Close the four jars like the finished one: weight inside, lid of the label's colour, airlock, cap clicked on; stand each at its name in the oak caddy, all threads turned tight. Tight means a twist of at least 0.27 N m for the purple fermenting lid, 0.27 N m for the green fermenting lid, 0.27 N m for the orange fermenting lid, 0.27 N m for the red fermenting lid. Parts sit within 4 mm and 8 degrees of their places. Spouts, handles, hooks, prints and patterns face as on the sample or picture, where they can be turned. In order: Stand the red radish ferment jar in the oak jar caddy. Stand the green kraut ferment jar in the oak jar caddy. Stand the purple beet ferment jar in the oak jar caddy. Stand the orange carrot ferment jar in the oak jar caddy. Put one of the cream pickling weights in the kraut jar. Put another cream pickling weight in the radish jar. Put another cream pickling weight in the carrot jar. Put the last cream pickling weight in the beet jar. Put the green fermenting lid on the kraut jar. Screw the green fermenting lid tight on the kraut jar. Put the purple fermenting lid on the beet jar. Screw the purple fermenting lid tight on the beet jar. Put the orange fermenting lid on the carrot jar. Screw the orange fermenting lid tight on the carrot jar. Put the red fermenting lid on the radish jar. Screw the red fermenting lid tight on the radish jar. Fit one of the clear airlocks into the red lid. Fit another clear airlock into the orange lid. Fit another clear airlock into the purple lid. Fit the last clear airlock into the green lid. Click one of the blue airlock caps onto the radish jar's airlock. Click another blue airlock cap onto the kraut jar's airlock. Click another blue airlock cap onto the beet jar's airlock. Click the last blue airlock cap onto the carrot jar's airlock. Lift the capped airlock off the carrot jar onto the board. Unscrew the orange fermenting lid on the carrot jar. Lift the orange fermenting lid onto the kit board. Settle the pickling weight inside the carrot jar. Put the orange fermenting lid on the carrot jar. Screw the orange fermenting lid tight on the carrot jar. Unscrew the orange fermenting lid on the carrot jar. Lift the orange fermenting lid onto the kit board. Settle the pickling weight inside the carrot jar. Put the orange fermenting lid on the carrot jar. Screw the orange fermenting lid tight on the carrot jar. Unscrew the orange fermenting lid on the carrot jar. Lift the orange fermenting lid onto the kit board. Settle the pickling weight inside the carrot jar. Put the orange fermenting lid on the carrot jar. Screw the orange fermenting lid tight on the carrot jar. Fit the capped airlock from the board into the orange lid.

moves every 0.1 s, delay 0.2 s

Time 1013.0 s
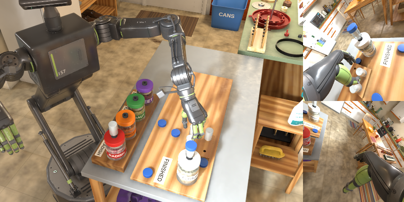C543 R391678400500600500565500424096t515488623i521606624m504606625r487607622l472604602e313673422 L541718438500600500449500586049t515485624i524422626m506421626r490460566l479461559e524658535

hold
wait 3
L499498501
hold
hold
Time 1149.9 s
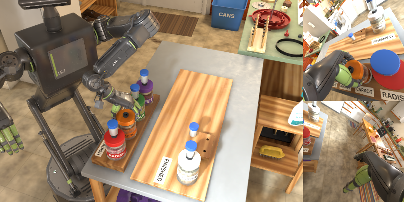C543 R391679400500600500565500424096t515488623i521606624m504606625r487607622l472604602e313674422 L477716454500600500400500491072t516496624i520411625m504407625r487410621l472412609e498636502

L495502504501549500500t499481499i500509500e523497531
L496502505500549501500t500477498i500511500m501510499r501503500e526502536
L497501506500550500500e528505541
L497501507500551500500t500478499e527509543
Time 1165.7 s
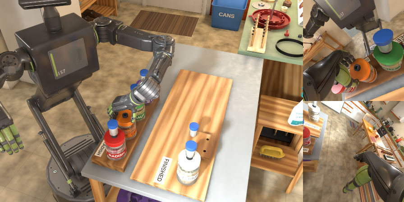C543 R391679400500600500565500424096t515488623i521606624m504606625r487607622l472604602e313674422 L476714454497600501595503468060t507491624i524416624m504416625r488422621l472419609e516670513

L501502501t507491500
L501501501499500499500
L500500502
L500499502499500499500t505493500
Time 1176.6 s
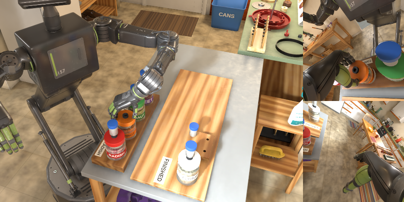C543 R391678400500600500565500424096t515488623i521606624m504606625r487607622l472604602e313674422 L476713457497600499600503502057t509490624i521418625m505419624r487417622l472415610e521671523

L501517504502466499500t510496500m499497503
L501517504502468500500t509496501m499496504
L500517505503480501500t508495501i501500500
Lm500495504
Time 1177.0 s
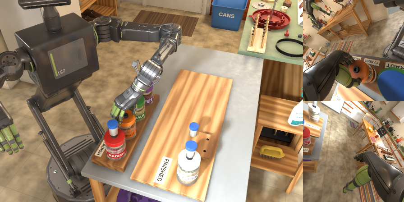C543 R391678400500600500565500424096t515488623i521606624m504606625r487607622l472604602e313674422 L477713456499600496586503550057t516490624i519417625m503419624r487417622l472415610e525668535

Lt507495501i501501500m501494504
L499518504503500500500t506495501
Lm501493503
Lt505495500m501493503
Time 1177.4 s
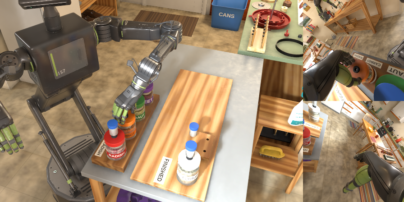C543 R391678400500600500565500424096t515488623i521606624m504606625r487607622l472604602e313674422 L477713456499600496580503560056t517490625i521417625m503420625r487417622l472415610e526667539

L499518505503498500500m502492503
L500517504504484500500t504495500
L500515504504468501500e501485513
L500514504503461501500m500493503e500479513
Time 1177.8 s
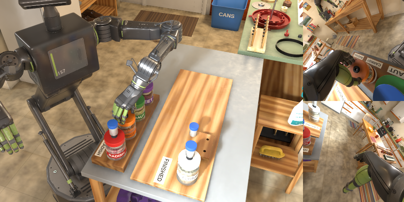C543 R391678400500600500565500424096t515488623i521606624m504606625r487607622l472604602e313674422 L477713456500600496574503567056t516489625i521418625m505418625r487417622l472415610e526666541

L500512504503462501500t504494500e499483507
L500511504503463501500e497483499
L500511503503462501500
L499511502502461501500t504496500m499494502
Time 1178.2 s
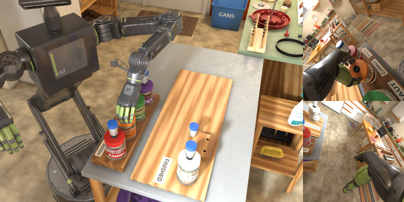C543 R391678401500600500565500424096t515488623i521606624m504606625r487607622l472604602e313674422 L478712456500600496534503594056t516488624i521418625m505417626r487417622l472415610e526659545

L499511502502458501500
L499511502502454501500
L499511501502451501500t504497500m499495502e486494452
L499511501502450502500e481495448
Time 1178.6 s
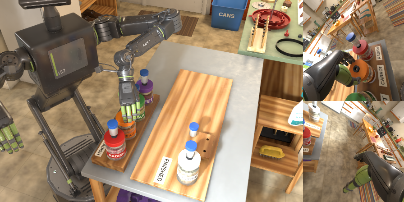C543 R391678401500600500565500424096t515488623i521606624m504606625r487607622l472604602e313674422 L477712457501600497476504597055t516487624i521418625m505416626r487417622l472415610e524654540

L500509501502459501500t504498500e482497457
L500505501502478501500t504498500m499496501e489498477
L501499500
L502494501
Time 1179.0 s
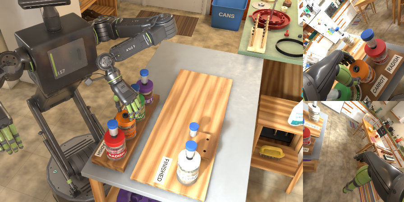C543 R391678400500600500565500424096t515488623i521606624m504606625r487607622l472604602e313674422 L477712458503600498424503565055t515487624i521418625m504416626r487417622l472415610e517650522

L501491501t501499500m500498501
Lt498501500m501503499
Lt497502500m501504499
Lt497502500m500504499
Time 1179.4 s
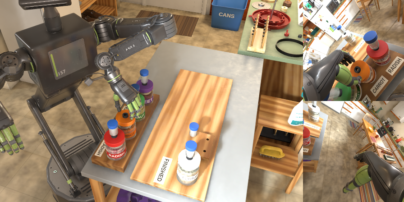C543 R391679400500600500565500424096t515488623i521606624m504606625r487607622l472604602e313674422 L477710457501600499422502563056t519486624i521418625m503413627r487417622l472415610e516648520

hold
L501499501500504500500t499512500i500490500m500490500r500490500l501493499
L501499501500514500500t499520500i500481500m500481500r500481500l500486495
L500499501500525500500
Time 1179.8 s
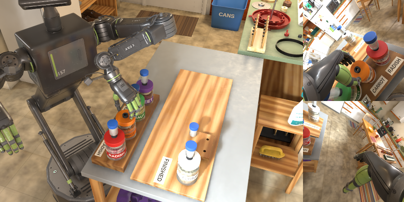C543 R391679400500600500565500424096t515488623i521606624m504606625r487607622l472604602e313674422 L477710457501600499424501565060t515490625i521415626m504415626r487415622l472413609e516648521

L500499501500537500500m500491499l500492496e515508534
L499499501500544501500l500495498
L499499501500546501500
L499499501500545500500l500499500e509509531
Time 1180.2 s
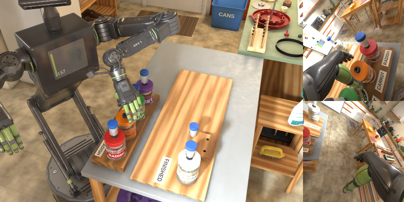C543 R391679400500600500565500424096t515488623i521606624m504606625r487607622l472604602e313674422 L477710457501600500457501590094t515508624i521399625m504399625r487398622l472401604e521651530

L499499501500543500500e505502523
L499498501500540501500
L499498501500539501500
L500499502499539500500e502510499
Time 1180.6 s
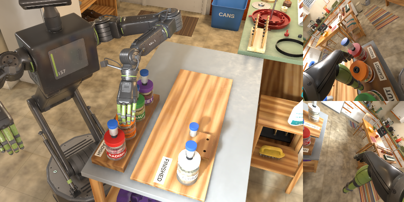C543 R391679400500600500565500424096t515488623i521606624m504606625r487607622l472604602e313674422 L476710457500600500520500598095t515508624i521399625m504398625r487398622l472398604e525654543

L501499503499539500500
L500499503500542500500
L500499504500545500500
L501499504500546500500e494512469
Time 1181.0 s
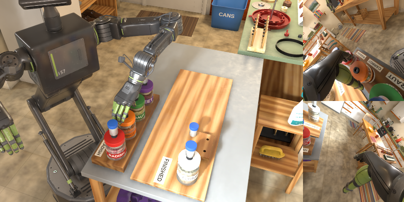C543 R391679400500600500565500424096t515488623i521606624m504606625r487607622l472604602e313674422 L476710457500600500570500571095t515508624i521399625m504398625r487398622l472399604e525658542

L501499503500547500500e491508465
L502499503500547499500
L503499503500547499500
L503499502500547500500e482501460
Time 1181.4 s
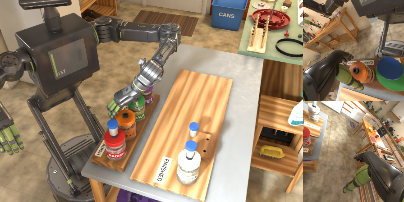C543 R391679400500600500565500424096t515488623i521606624m504606625r487607622l472604602e313674422 L477709458499600500599501511095t515508624i521399625m504398625r487398622l472399604e523665530

L503499501500542500500
L503499501500534499500
L503500502500522499500
L502500502499510499500
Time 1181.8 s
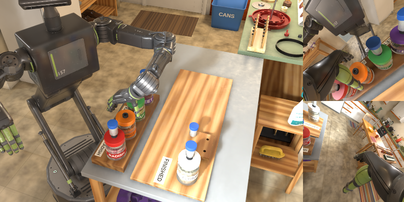C543 R391679400500600500565500424096t515488623i521606624m504606625r487607622l472604602e313674422 L478709459499600500586501448095t515508624i521399625m504398625r487398622l472399604e517666514

hold
L500500501
hold
hold
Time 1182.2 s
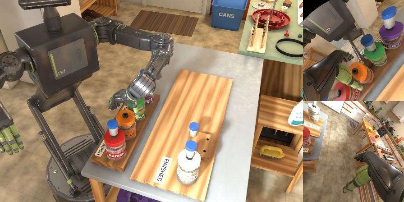C543 R391679400500600500565500424096t515488623i521606624m504606625r487607622l472604602e313674422 L478709459500600500577500437095t515508624i521399625m504398625r487398622l472399604e514666511

hold
L500507502e500499500
L500514502e500504499
L500515501
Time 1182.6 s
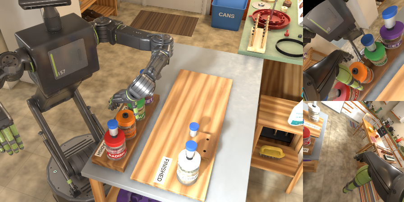C543 R391679400500600500565500424096t515488623i521606624m504606625r487607622l472604602e313674422 L478710458500600500578500437095t515508624i521399625m504398625r487398622l472399604e514666510

L500512501
L500507501
hold
hold
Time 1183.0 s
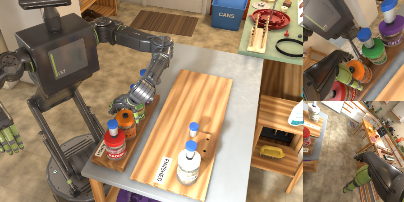C543 R391679400500600500565500424096t515488623i521606624m504606625r487607622l472604602e313674422 L478716458500600500578500437095t515508624i521399625m504398625r487398622l472399604e514669510

hold
L500499502t500489500i500512500m500512500r500511500l500509504
hold
Lt500490499i500509499m500510500r500510500l500508504
Lt500495501i500499500m500501500r500503500l500502501
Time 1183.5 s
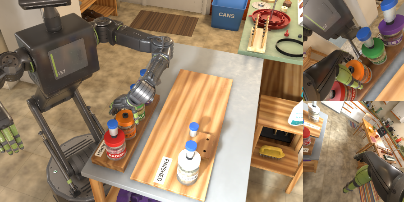C543 R391679400500600500565500424096t515488623i521606624m504606625r487607622l472604602e313674422 L478716459500600500578500437081t515501625i521406626m504405625r487404622l472404606e514669510

Lt501482501i500506501m500504500
Lt502468499i500513502m500507500
L499499502500495500500t502467498i500515501m501509500
L498499502500485500500t502466496i499517500m501513499r500503500l500502501
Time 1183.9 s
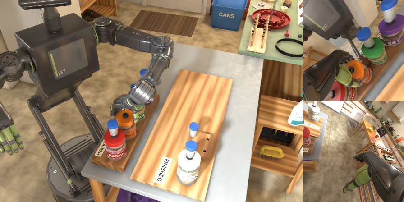C543 R391679400500600500565500424096t515488623i521606624m504606625r487607622l472604602e313674422 L478716459500600500578500437073t515496625i521410626m504407625r487410622l472408608e514669511

L497499503500472500500i499518499r500505500
L497500503500460500500t500468495e517500532
L496500502500454500500r501505500
L496499501499451500500e516496539
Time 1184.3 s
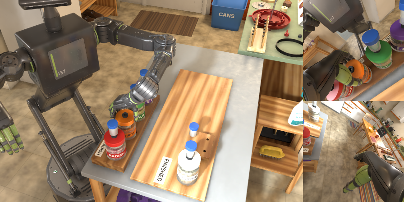C543 R391679400500600500565500424096t515488623i521606624m504606625r487607622l472604602e313674422 L478716459501600500593499462071t516494626i522410626m504407625r487410622l472409609e517670515

L496499500499451501500e514493541
L496499500499451501500e510488537
L496499499500453500500
L497499498500457500500e503480523
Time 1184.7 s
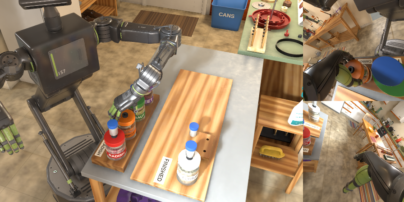C543 R391679400500600500565500424096t515488623i521606624m504606625r487607622l472604602e313674422 L476716459500600500595499532071t516495625i522411626m504407625r488411622l472410609e524668532

L497499498499460500500
L498499498499462500500e498476509
L498499497499464501500
L499499497500464501500e495479495
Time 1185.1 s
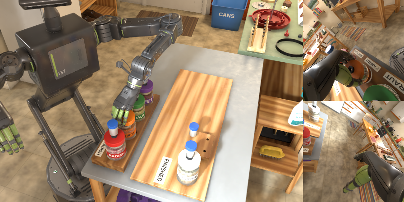C543 R391679400500600500565500424096t515488623i521606624m504606625r487607622l472604602e313675422 L475716458501600500557499582071t516495625i522411626m504408625r488411622l472410609e525660542

L499499497500463500500
L500499496499462500500
L500499496499459500500
L501499496500454500500e488490464
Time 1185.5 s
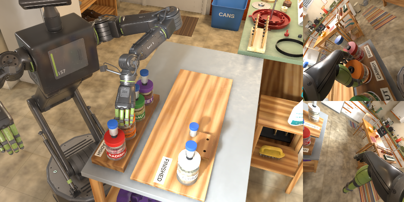C543 R391679400500600500565500424096t515488623i521606624m504606625r487607622l472604602e313674422 L474716457500600500508499600071t515496625i522411626m504408625r488411622l472410609e524651540

L502499495500452500500e482489456
L503499495500451499500e478492453
L504499496500450499500t501465496i498515500r500504500e476495454
L504499498500450499500e475498457
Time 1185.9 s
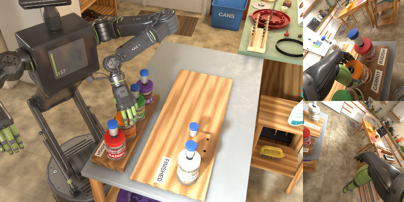C543 R391679400500600500565500424096t515488623i521606624m504606625r487607622l472604602e313674422 L474716455499600500438499578071t515496625i522412626m504408625r488411622l472410609e517647522

L505499499500450499500e474499461
L505500500500450500500e472492467
L504499500500456500500e476494474
L503499501501467499500e482496482
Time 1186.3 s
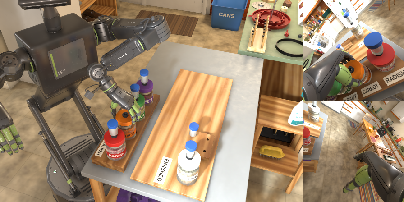C543 R391679400500600500565500424096t515488623i521606624m504606625r487607622l472604602e313674422 L476716454499600500401499516071t514496625i521411626m504408625r487411622l472410609e506645506

L502499501501480499500e487495489
L501497501500491500500e491491496
L501495502t503466496r501505500
L500494502
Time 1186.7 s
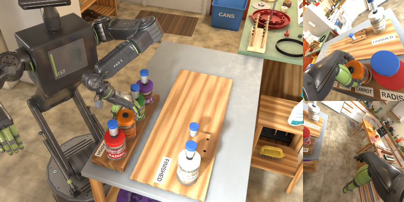C543 R391679400500600500565500424096t515488623i521606624m504606625r487607622l472604602e313674422 L477716454501600500401500484071t514495625i521411626m504408625r487411622l472410609e501643502

L500494501
hold
L500498501
hold
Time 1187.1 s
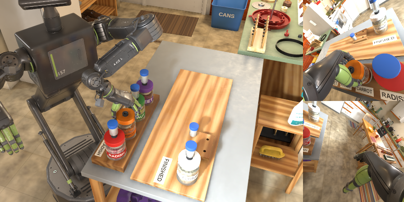C543 R391679400500600500565500424096t515488623i521606624m504606625r487607622l472604602e314675421 L477714454500600500401500483071t515496625i521411626m504408625r487412622l472410609e500641502

hold
L501491502
L501478502
L508472504500501500500
L518473509501502500500e507482520
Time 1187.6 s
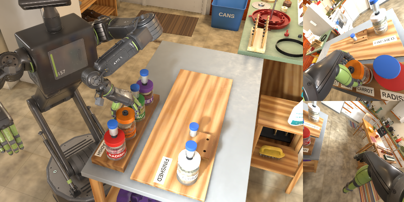C543 R391679400500600500565500424096t515488623i521606624m504606625r487607622l472604602e314675421 L477711454500600500401500483071t515496625i521411626m504408625r487412622l472410609e500640503

L528485514501504500500e509479527
L536498517500505500500e516488531
L543509520500506500500e524502534
L550514522500507500500e528510539
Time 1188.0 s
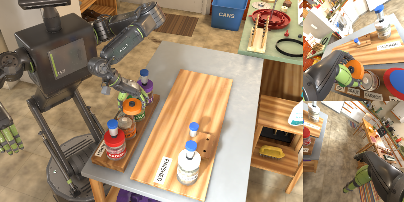C543 R391679400500600500565500424096t515488623i521606624m504606625r487607622l472604602e313674422 L486703458500600500401500487071t516496625i521411626m504408625r487412622l472410609e503633511

L553516523500507500500
L553516524500507500500t500466496
L552516524500508499500
L553516524499508499500
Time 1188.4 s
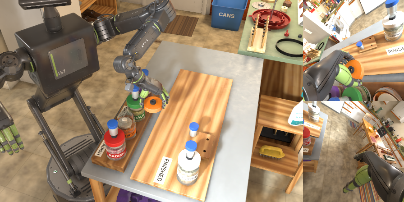C543 R391679400500600500565500424096t515488623i521606624m504606625r487607622l472604602e313674422 L507709467499600500400499497071t516496625i521411626m504408625r487412622l472410609e514636528

L551520523499507500500
L547527521500506500500
L539536517500505499500
L528544512500504499500e509534517
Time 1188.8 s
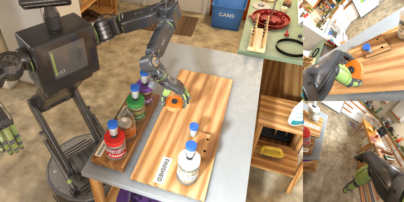C543 R391678400500600500565500424096t515488623i521606624m504606625r487607622l472604602e313674422 L530718477499600500400499509071t516495625i521411626m504408625r487412622l472410609e523645548

L516541507e507533508
L507531504e504521502
L502517501499500500500e501508497
L500508500t499466495r502505500e501505499
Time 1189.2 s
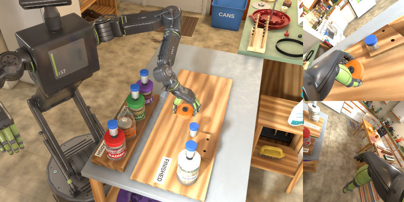C543 R392679400500600500565500424096t515488623i521606624m504606625r487607622l472604602e313674422 L540736482500600501401500514071t516495625i521411626m504408625r487412622l472410609e526658556

L499503500e501504499
Re500499500 Le500500499
hold
hold
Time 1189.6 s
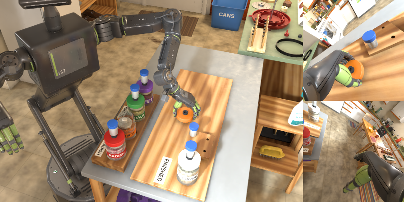C543 R391678400500600500565500424096t515488623i521606624m504606625r487607622l472604602e313673422 L541739482500600500401500514071t515495625i521411626m504408625r488411622l472410609e527661555

hold
Lt499468496i499514499m501511499r501504500
hold
L499499501t499470497
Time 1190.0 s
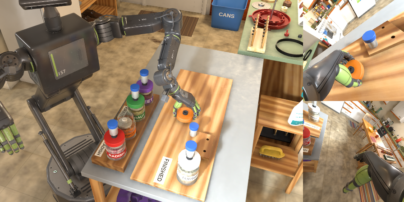C543 R391679400500600500565500424096t515488623i521606624m504606625r487607622l472604602e313674422 L541739481500600500401500514071t515495625i521411626m504408625r488411622l472410609e526661555

Lt500471497i499513500m501511499
Lt500473498i499511500m501510499r501504500
L499499501t500475498
Lt500476499i499510501m500509500
L499500501i499510500r501503500
L500503501t501473498i499511500m500510500r501504500
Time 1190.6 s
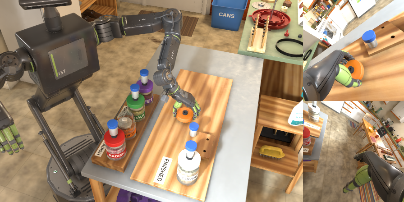C543 R391679400500600500565500424096t515488623i521606624m504606625r487607622l472604602e313674422 L540739481500600500401500514071t514496625i521411626m504407625r488411622l472410609e526661555

L500507501t501468496i499515499m501512499
L500509501t501466496
L500508501t502464495i499517499m501514499r501505500l500503500
hold
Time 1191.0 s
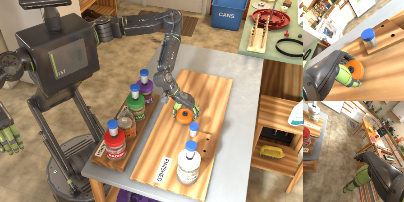C543 R391679400500600500565500424096t515488623i521606624m504606625r487607622l472604602e313674422 L540742481500600500401500514071t514495625i521411626m504407625r488411622l472410609e527662554

Lt502465495
Lt501466495
hold
Lt500477498i499511500m500510499r501503500
Lt500493500i500503500m500503500r500501500
L500498501t500501500i500499500m500499500r500499500l500499500
L500490501t500503500i500496500m500496500r500496500l500496500
L500482501t500505500i500494500m500494500r500493500l501497500
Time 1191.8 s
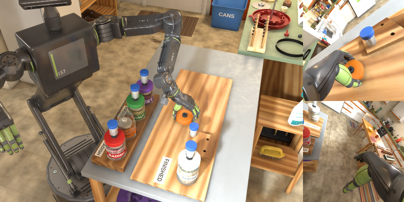C543 R391679400500600500565500424096t515488623i521606624m504606625r487607622l472604602e313674422 L541743481500600500401500514073t515497625i522410626m504407625r488411622l472413609e527663554

L499480501t500507500i500492500m500494500r500492500l501492497
L499481501t500505500i500495500m500498500l500492497
L500482501i499498500e499491504
Re500500500 L500483501e499491504
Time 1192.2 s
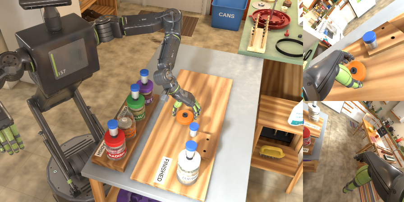C543 R391679400500600500565500424096t515488623i521606624m504606625r487607622l472604602e313674422 L540738481500600500401500514085t515502625i522404626m504401625r488404622l473408608e526661555

L500489501e499494502
hold
hold
hold
